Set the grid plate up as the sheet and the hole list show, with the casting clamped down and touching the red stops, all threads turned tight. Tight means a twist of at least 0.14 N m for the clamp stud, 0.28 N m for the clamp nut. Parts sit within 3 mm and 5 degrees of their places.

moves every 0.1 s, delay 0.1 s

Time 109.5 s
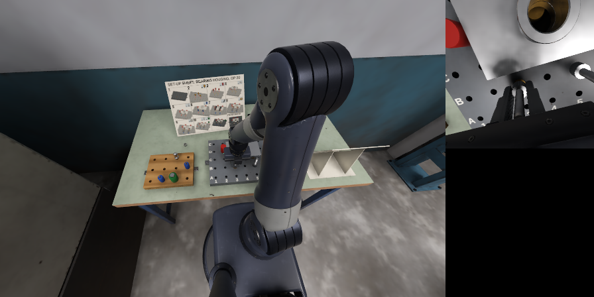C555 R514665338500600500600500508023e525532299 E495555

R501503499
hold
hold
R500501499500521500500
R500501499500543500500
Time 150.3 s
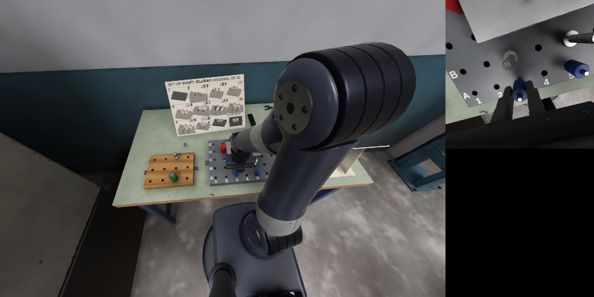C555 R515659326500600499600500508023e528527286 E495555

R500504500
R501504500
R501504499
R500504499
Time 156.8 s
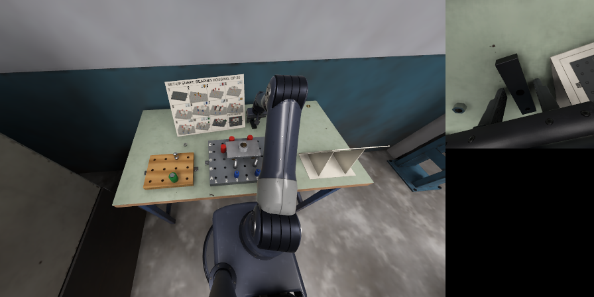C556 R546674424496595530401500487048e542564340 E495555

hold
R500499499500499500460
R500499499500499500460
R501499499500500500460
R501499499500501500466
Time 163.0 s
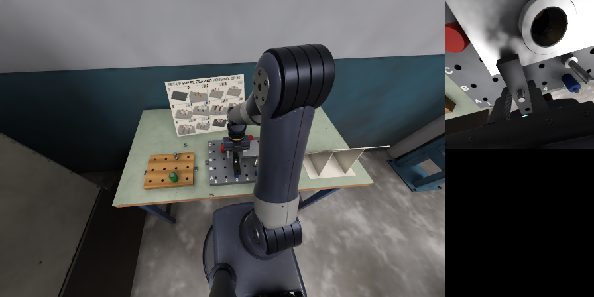C555 R514656339503595468600500508030e525535306 E495555

hold
hold
R501501500500500500512
hold
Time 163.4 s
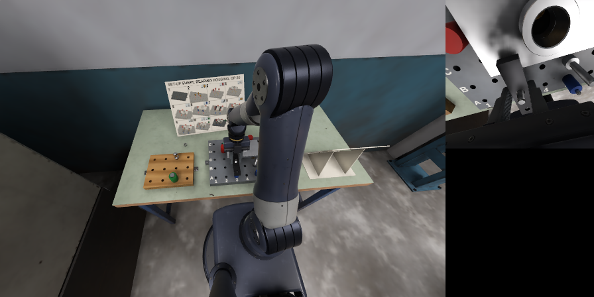C555 R514657339503595468600500508030e525535307 E495555

hold
R500499499
R500497499
R501489499
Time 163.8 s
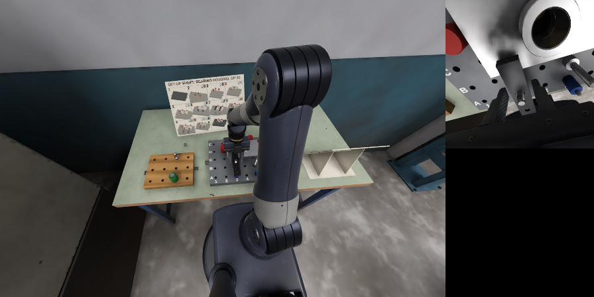C555 R514658339503595468600500508042e525535307 E495555

R501478499
R501466499
R500458499
R501456499
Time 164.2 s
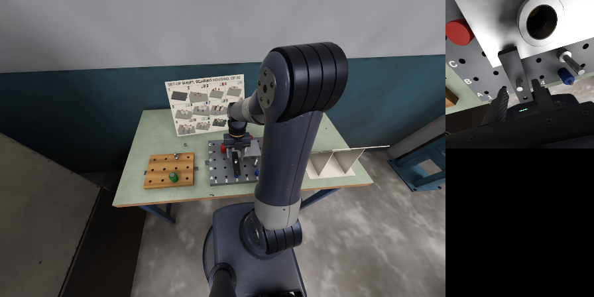C556 R514648339503595468600500508042e526532300 E495555

R501456499
R501462499
R500468500
R500477500
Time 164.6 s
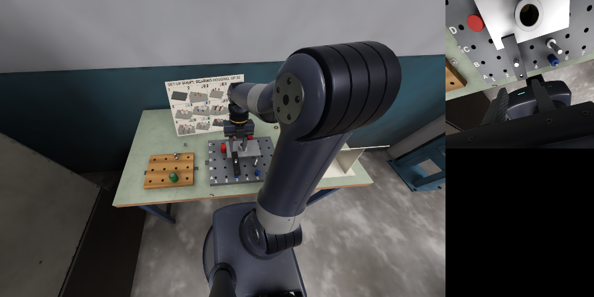C555 R514630339503595468600500508042e529528288 E495555

R501484499
R501491499
hold
hold
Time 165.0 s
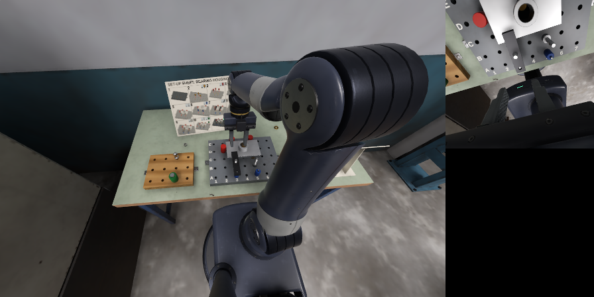C555 R514622339503595468600500508042e530527285 E495555

hold
hold
B500497500
B500490500
B500478500
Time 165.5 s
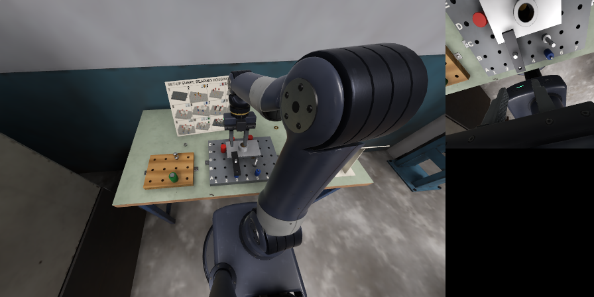C555 R514622339503595468600500508042e530527285 E495555

B500467500
B500457500
R501500500 B500449501
B500441501
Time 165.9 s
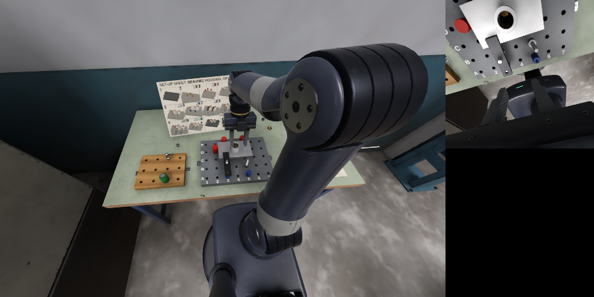C555 R515622339503595468600500508042e530527285 E495555

B500438500
B500436500
B500436500
B500437500
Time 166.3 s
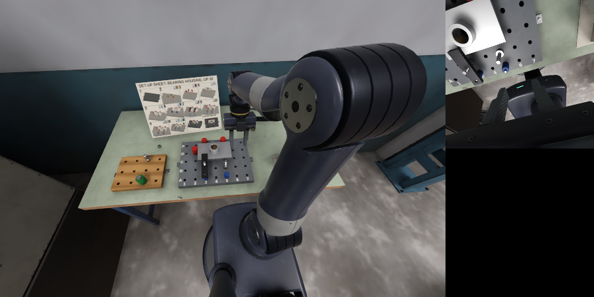C555 R514623339503595468600500508042e530527285 E495555

B500439501
B500444501
B499454500
B499463500
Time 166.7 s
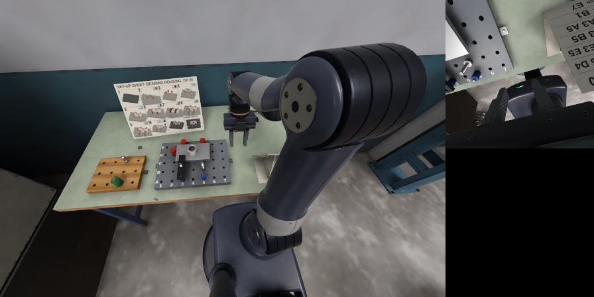C555 R514623339503595468600500509042e529527285 E495555

B500472500
B501483500
hold
hold
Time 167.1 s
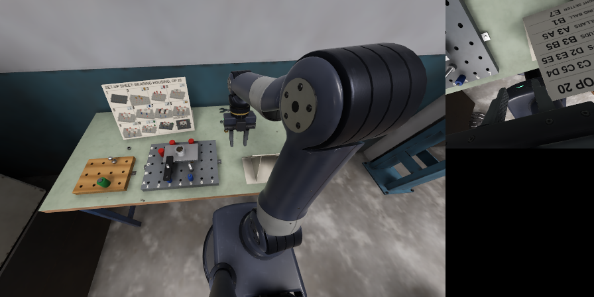C555 R514623339503595468600500508042e529527285 E495555

hold
hold
hold
E504500
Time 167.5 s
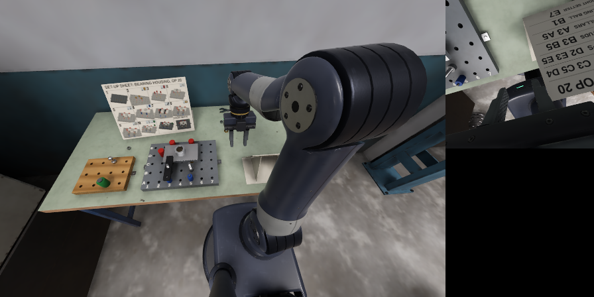C555 R514623339503595468600500508042e530527285 E495555

E524498
E554495
E585493
E602492
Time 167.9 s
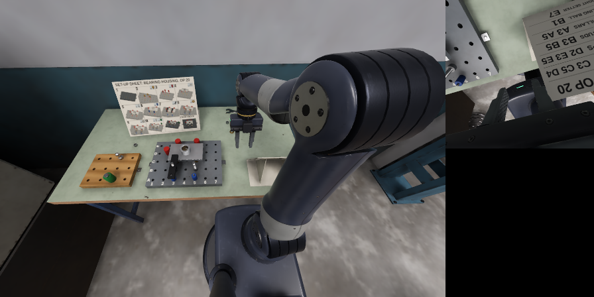C555 R523623337500595468600500500042e534527282 E500555

E599492
E576494
hold
hold
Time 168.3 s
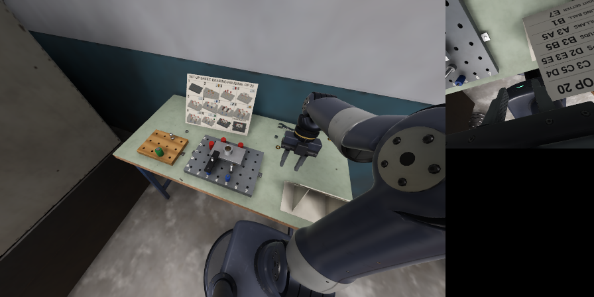C553 R563623318487595470592500460042e551528263 E524553

hold
hold
hold
hold
hold
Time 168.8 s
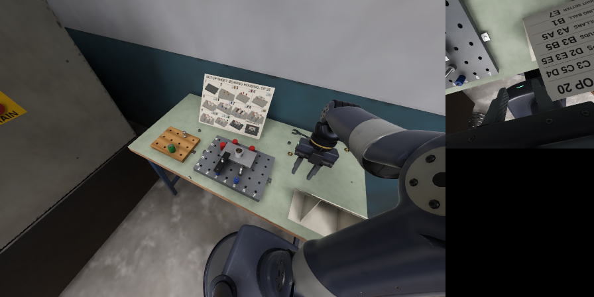C553 R569623313485595471589500454042e553528259 E528552

R504497505501503500506
R510496511501507499500
R518505521502514498500
R525516531503521498500
R529522536504524497500
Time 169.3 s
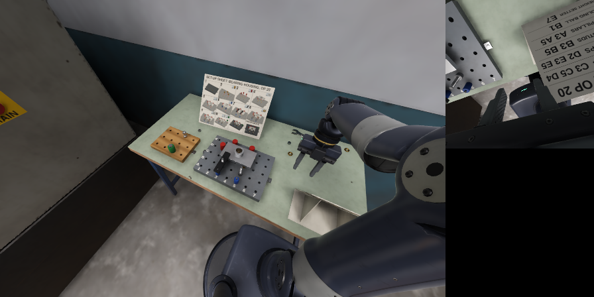C553 R573624319484595475583499444048e555529263 E528552

R531525537504525496500
R531526537504526496500
R532526538504526496500
R532525537503526495500
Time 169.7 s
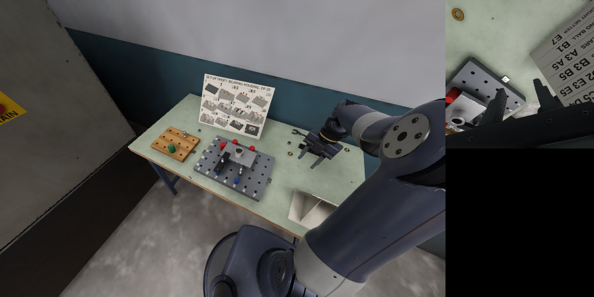C553 R586634335481597486556499417048e564535277 E528552

R531525537503526494500
R531525537502526494500
R533526537502527494500
R533526537502526494500
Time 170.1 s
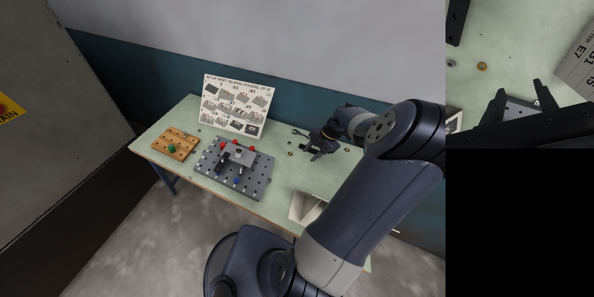C553 R600646351485599496520499402048e573545289 E528552

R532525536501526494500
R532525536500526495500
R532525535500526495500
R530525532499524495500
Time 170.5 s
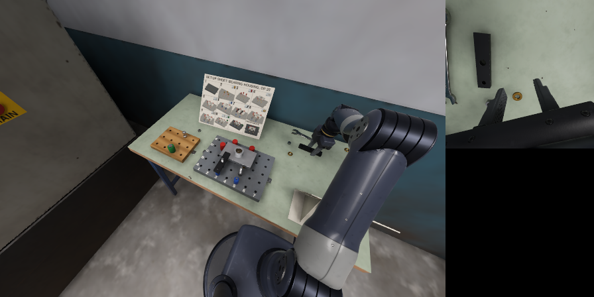C553 R614657367492600500480499402048e581559302 E528552

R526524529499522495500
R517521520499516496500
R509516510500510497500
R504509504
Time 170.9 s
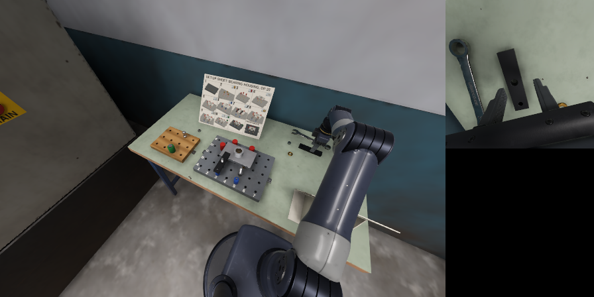C553 R625668379499600499450499413048e587576311 E528552

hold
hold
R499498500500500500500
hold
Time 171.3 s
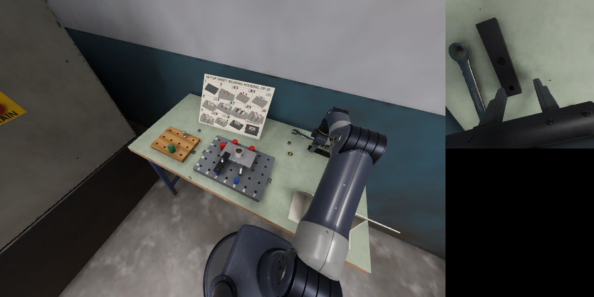C553 R626671380500600500447500415048e587579312 E528552

R500499499
hold
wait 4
R505496497
R512494495
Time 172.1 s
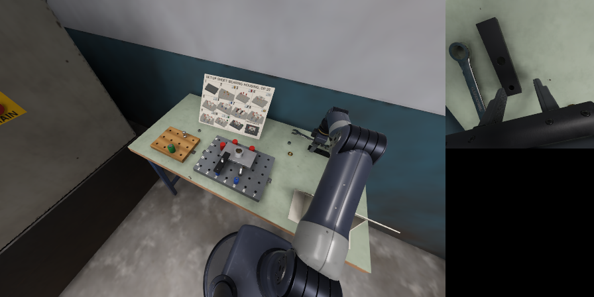C553 R626670380500600499447500415048e587579312 E528552

R521496494
R526500493
R525502493
R517503494500499500500
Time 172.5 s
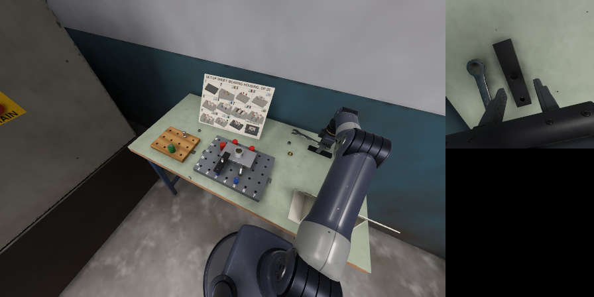C553 R636670378500600499447499415048e591581311 E528552

R508502497
hold
hold
R500505499
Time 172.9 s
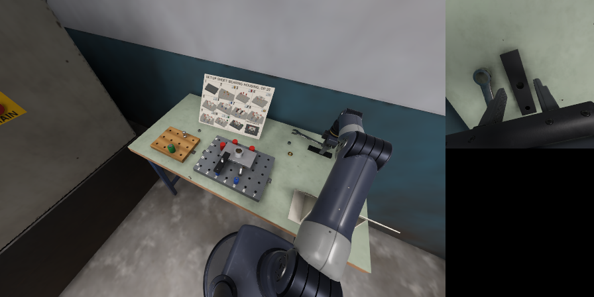C553 R639671377500600499448499415048e594584311 E528552

R500511499
R500513499
R500510499
R500505499
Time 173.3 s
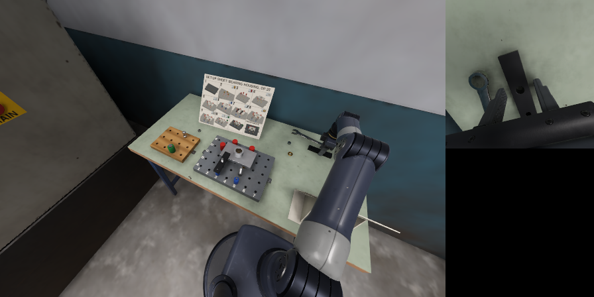C553 R639675377500600499448499415048e594586311 E528552

R500501499
hold
hold
R500499499501500500460
R499499499501500500460
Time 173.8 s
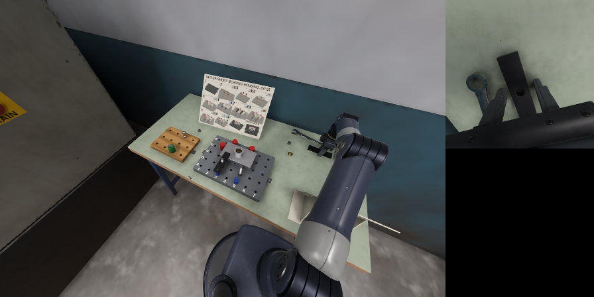C553 R639676377500600499448499415048e595587312 E528552

R499499499500500500460
R499499499500500500461
R500500499
hold
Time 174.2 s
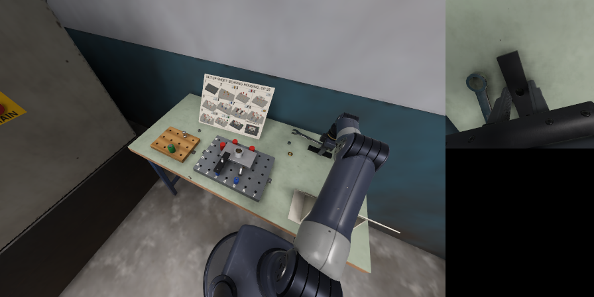C553 R639676377500600500448500415030e594586311 E528552

R499498499
R496488498500498500500
R490477496500495500500
R476473492500490500500
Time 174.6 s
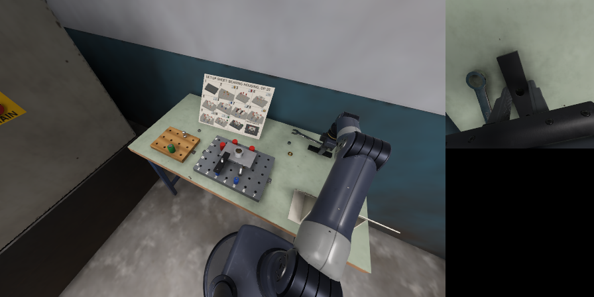C553 R638673376500600500449500414030e594585311 E528552

R462476487500484500500
R454481485500482500500
R452486484500481500500
R452489483500481500500
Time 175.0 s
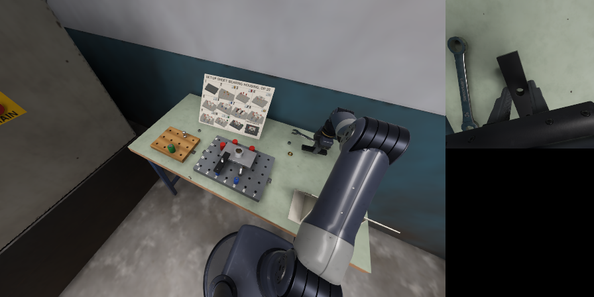C553 R621665371500600500471500404030e585568307 E528552

R451489483500481500500
R452489483500482501500
R453489484499482501500
R453489484499481500500
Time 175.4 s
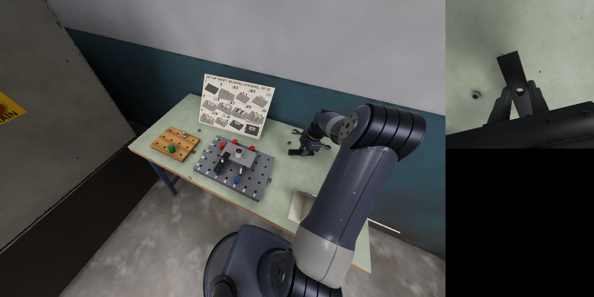C553 R600661364500600500499500400030e574554301 E528552

R452489484500481500500
R452489483500482501500
R453489483500482501500
R453489484500482500500
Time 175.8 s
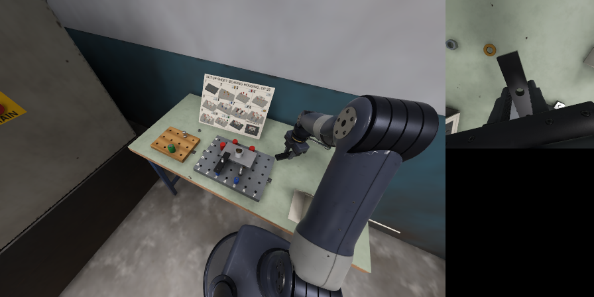C553 R579656357500600500528500404030e562545295 E528552

R452489484500482500500
R453489483500481501500
R452489483500481501500
R452489483500481500500
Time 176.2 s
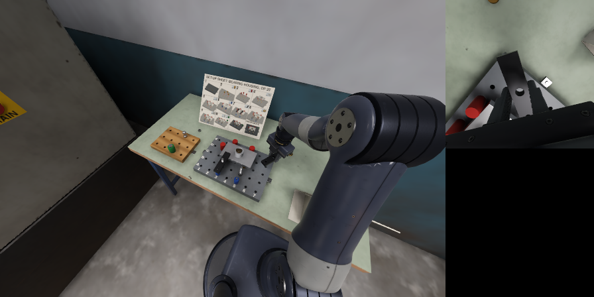C553 R558652351500600500554500416030e552539287 E528552

R452489483500481500500
R453489484500482501500
R453490484499482501500
R455492484499483500500
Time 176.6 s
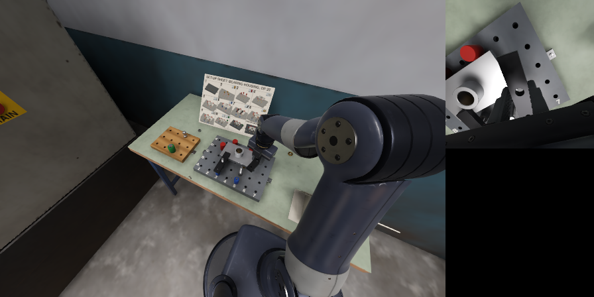C553 R536648344500600500576500435030e544535280 E528552

R459495486500484500500
R471502490500488501500
R484508494500494501500
R494506498
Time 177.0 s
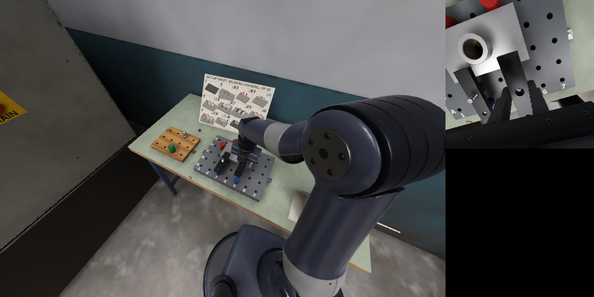C553 R521648339500600500588500452030e538533277 E528552

R499501499
R501499499500500500500
hold
hold
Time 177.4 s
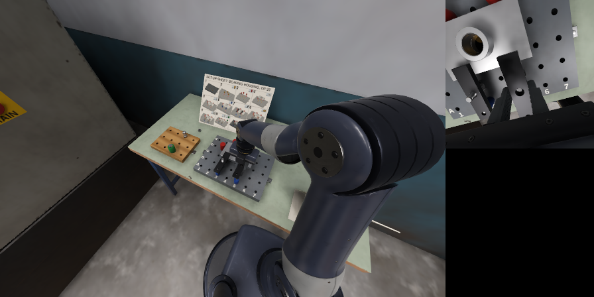C553 R520650338500600500588500453030e537534278 E528552

hold
R501498500
R502498500
hold
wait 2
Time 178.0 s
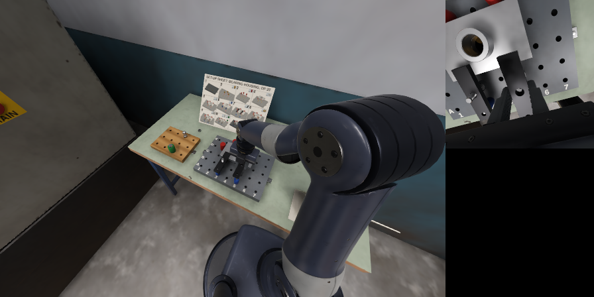C553 R520650339500600500588500453030e537534278 E528552

R501499499
R501500499501499500500
R502502499
R501503499
R501503499
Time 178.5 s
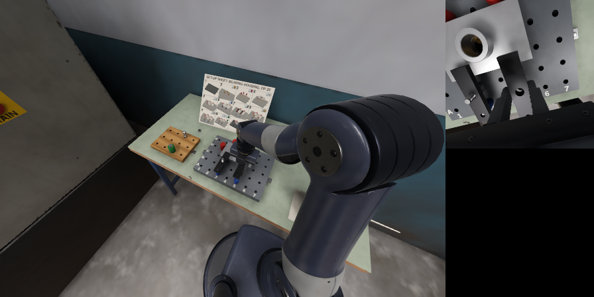C553 R521651339500600500589500454030e537534278 E528552

R501503499
R501503499
R501503499
R500503499
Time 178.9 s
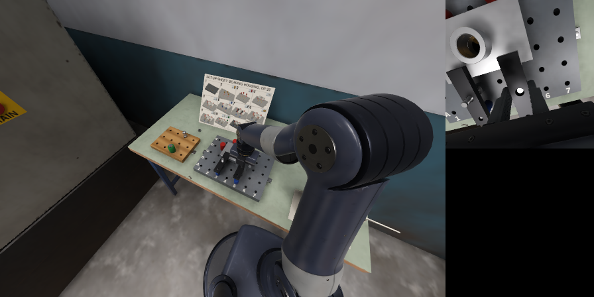C553 R521653339500600500589500454030e536535279 E528552

R500503499
R501503499
R501503499
R501503499
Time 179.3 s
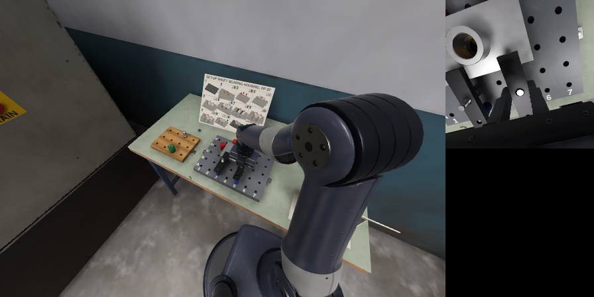C553 R521655339500600500589500454030e536536281 E528552

R501503499
R501503499
R500503499
R500503499
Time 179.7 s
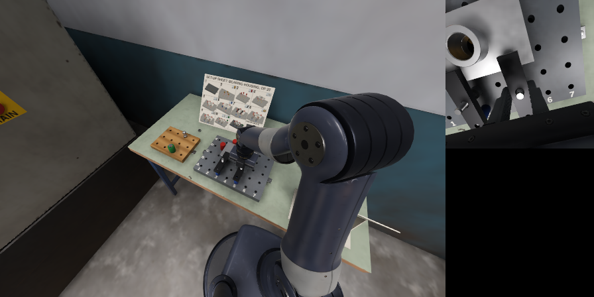C553 R521658339500600500589500454030e536536282 E528552

R501503499
R501502499
hold
hold
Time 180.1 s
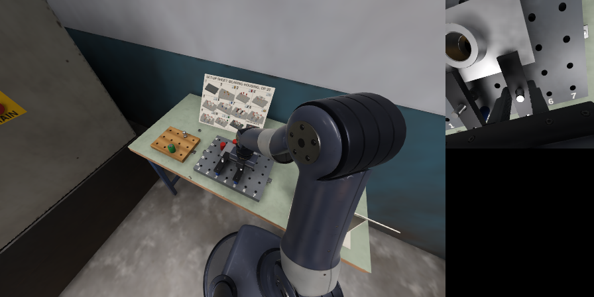C553 R521659339500600500589500454030e535537283 E528552

R501500499501500500514
hold
R501500499
hold
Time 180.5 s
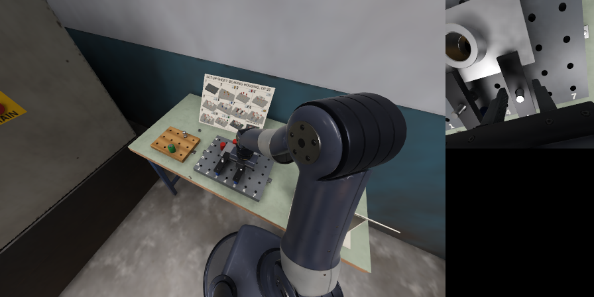C553 R521659339500600501589500454044e535537283 E528552

R501492499
R501478499
R507470501500501500500
R519470504501502499500
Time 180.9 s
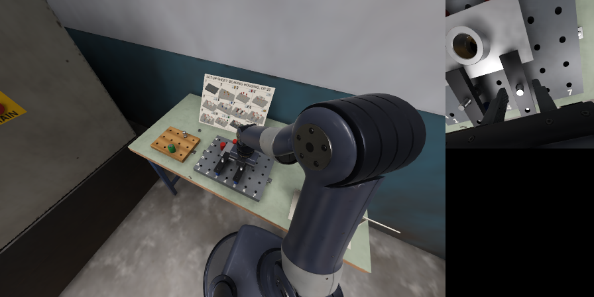C553 R521653339500600501589500453044e536535280 E528552

R533478509503502499500
R546491512504502498500
R553501514504503497500
R554506514504504497500
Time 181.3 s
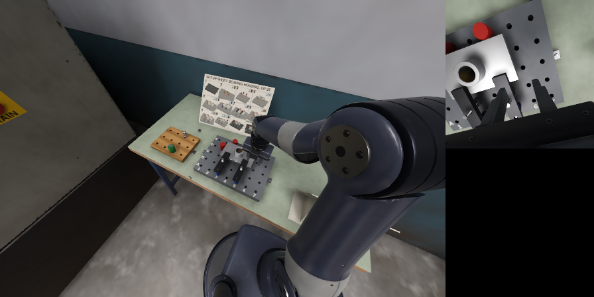C553 R537646343502600505587501450044e542533275 E528552

R554507514504504497500
R555508514504503497500
R554508514505503497500
R554508514505503497500
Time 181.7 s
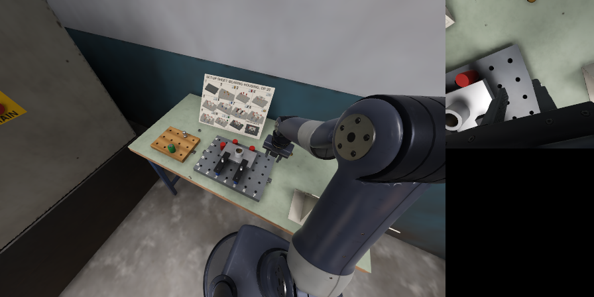C553 R560650350506599511584501446044e549534279 E528552

R553507514504503496500
R555508514504504496500
R553508514504504497500
R553507514504503497500
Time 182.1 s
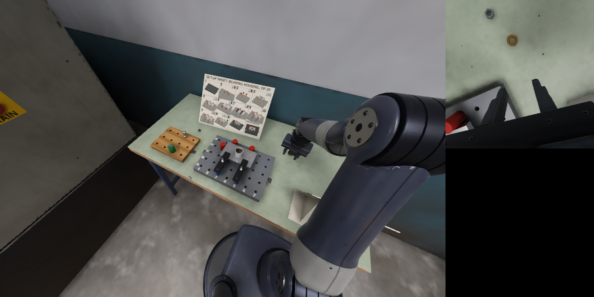C553 R584653356511598516581500441044e558538285 E528552

R553507514505503496500
R554507514505504496500
R553507514504504496500
R554508514504503496500
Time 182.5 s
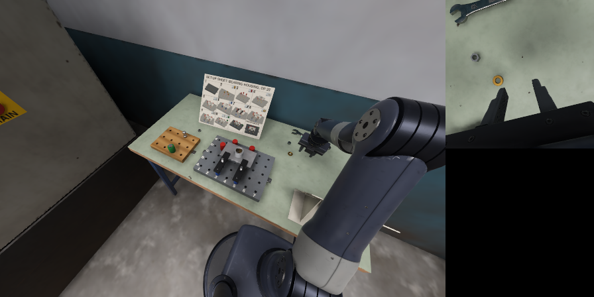C553 R607657363517596522578501437044e569544291 E528552

R553507513504503497500
R553507513504504497500
R553507514504504496500
R553507514504503496500
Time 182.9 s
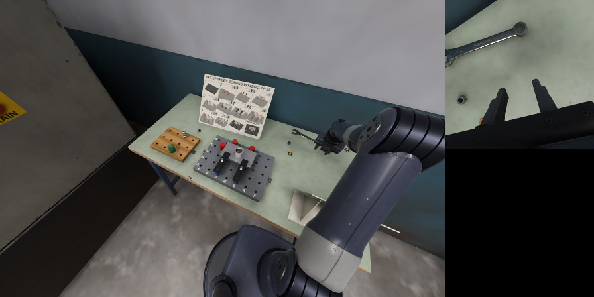C553 R631661369522594526574501433044e580553296 E528552

R554507513504503496500
R553506513504503496500
R553506514504503496500
R552506514504503496500
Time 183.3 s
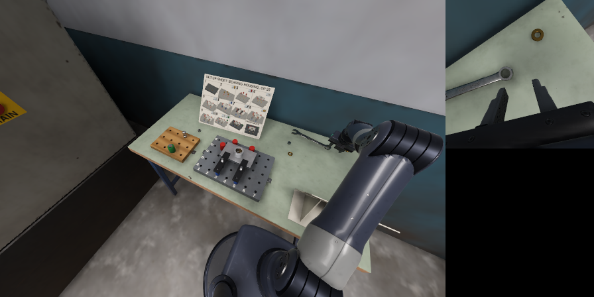C553 R655664375529591530571500430044e592565300 E528552

R551507513504504496500
R547508512503504496500
R538510510503502497500
R524512506502501498500
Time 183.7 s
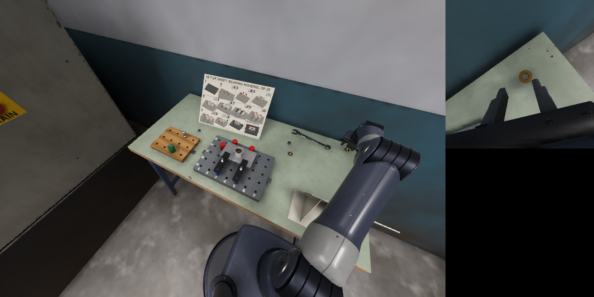C553 R676668381535588532568500426044e602582303 E528552

R513510503502501498500
hold
hold
hold
